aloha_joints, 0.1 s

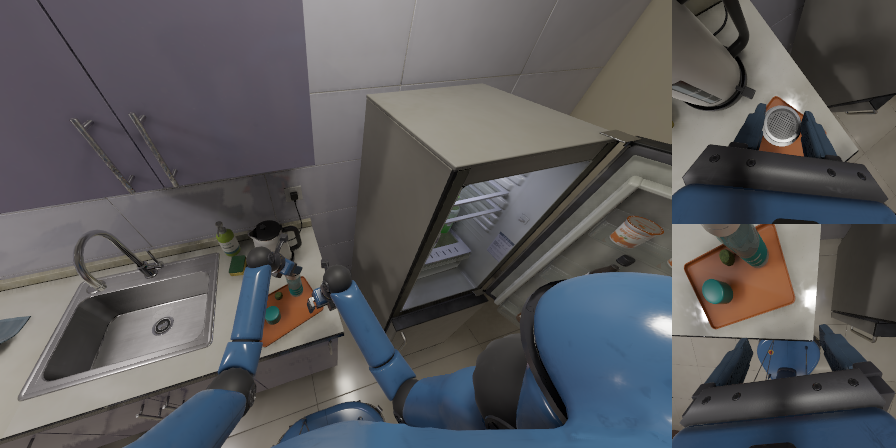R joints -18 0 116 4 -102 -170, 449 -79 184, 21 14 -97, 18 -98 -10, 94. L joints -16 21 84 15 -77 151, 623 5 183, 36 -36 -86, -71 -70 0, 50. Torso joints 845. Base. Head -16 46. Camera 109 -23 922, 67 -19 -72, -27 -96 0
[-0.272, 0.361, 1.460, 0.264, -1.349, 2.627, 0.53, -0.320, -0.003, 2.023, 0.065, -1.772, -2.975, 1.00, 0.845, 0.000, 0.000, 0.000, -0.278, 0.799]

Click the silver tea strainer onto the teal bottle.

[-0.236, 0.272, 1.522, 0.364, -1.210, 2.562, 0.38, -0.320, -0.003, 2.023, 0.065, -1.771, -2.975, 1.00, 0.845, 0.000, 0.000, 0.000, -0.277, 0.799]
